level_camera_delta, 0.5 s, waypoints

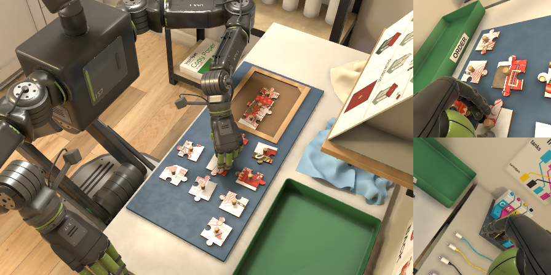R -206 783 344, 0 100 0, 86 0 -50, 96, tips 15 -12 123, 21 106 124, 4 106 125, -13 107 122, -28 104 102. L 43 973 722, -1 100 0, -29 0 96, 22, tips 15 -28 124, 24 -64 126, 7 -66 125, -9 -40 66, -22 -40 59. Base. Camera 1010, 0 77 64, 100 0 0

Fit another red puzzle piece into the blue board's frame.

R500500500 L500502500500500500485t500492500i500508499m500508500r500500500l500500500 B500500500
